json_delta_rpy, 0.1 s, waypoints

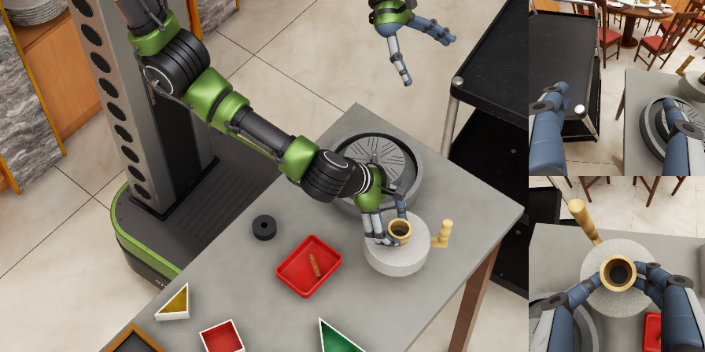R 687 -124 122, 53 5 -85, 12 -99 1, 35, tips 0 -25 144, 12 28 147, -12 26 146. L 541 217 209, 85 -7 -52, -7 -100 3, 126, tips 0 75 145, 12 -74 147, -12 -74 147. Base. Camera 1087 -926 1624, -38 42 -83, 80 60 -6

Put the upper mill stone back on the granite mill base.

{"right": {"position": {"x": -46.1, "y": 42.0, "z": 59.0}, "rotation": {"roll": 0.2, "pitch": -1.2, "yaw": 6.0}, "grip": 0.17, "thumb": {"thumb_x": 0.0, "thumb_y": 36.2, "thumb_z": -19.1}, "index": {"index_x": 0.0, "index_y": -33.6, "index_z": -13.7}, "middle": {"middle_x": 0.0, "middle_y": -29.2, "middle_z": -12.1}}, "left": {"position": {"x": -1.1, "y": 0.1, "z": 0.4}, "rotation": {"roll": 0.0, "pitch": -0.1, "yaw": 0.0}}, "base": {"forward": -0.5, "left": 0.0, "turn_left": 0.0}}
